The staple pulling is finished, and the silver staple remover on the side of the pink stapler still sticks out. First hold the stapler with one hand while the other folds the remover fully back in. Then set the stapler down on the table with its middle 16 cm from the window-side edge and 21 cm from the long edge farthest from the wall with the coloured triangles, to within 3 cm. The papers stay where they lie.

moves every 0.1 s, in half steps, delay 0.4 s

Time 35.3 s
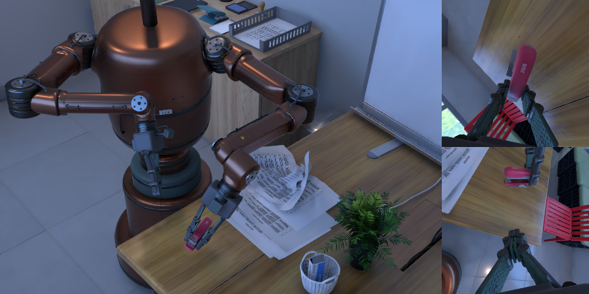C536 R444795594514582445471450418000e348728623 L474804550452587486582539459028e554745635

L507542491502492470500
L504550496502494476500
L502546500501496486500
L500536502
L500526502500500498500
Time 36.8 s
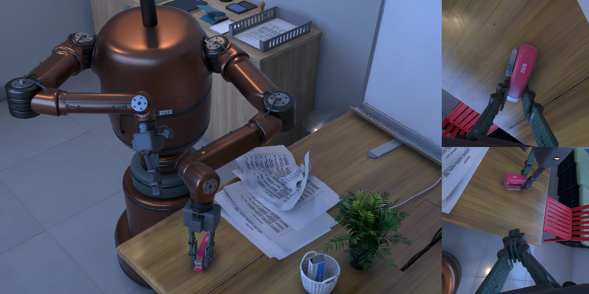C536 R444795594514582445471450418000e348728623 L477818545495599485595500468028e537744623

hold
hold
hold
L500488502
L502466506
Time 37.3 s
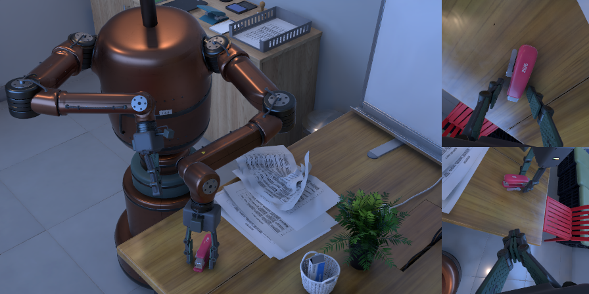C536 R444795594514582445471450418000e348728623 L477819545495599485595500468056e537744624

L503438512e512462505
L504414520
L505408534
L508416553
L509434559
L508450551
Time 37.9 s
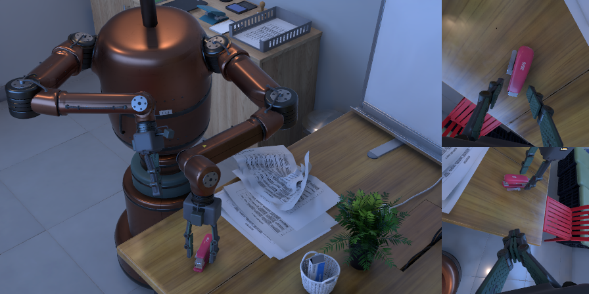C536 R444795594514582445471450418000e348728623 L478811546495599485595500468056e539741624

L505468536
hold
hold
hold
hold
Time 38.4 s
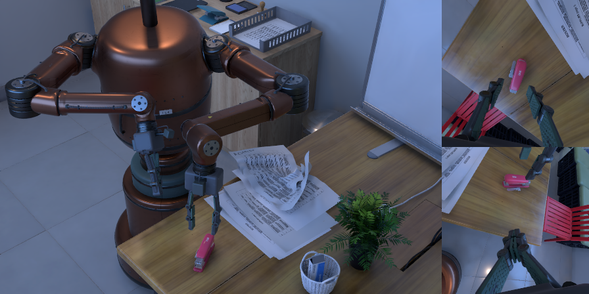C536 R444795594514582445471450418000e348728623 L480795557495599485595500468056e547732629

hold
hold
hold
hold
hold
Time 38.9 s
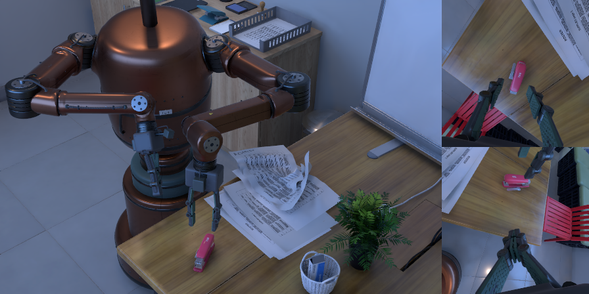C536 R444795594514582445471450418000e348728623 L480794558495599485595500468056e548731630

hold
hold
hold
hold
hold
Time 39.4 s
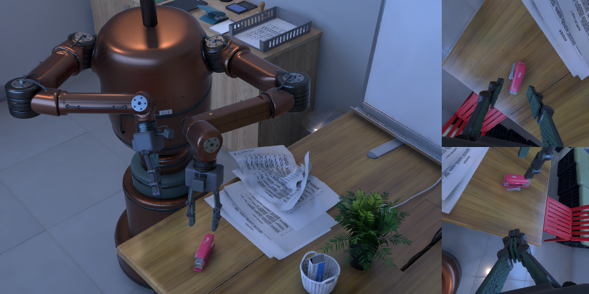C536 R444795594514582445471450418000e348728623 L480794558495599486595500468056e548731630

done
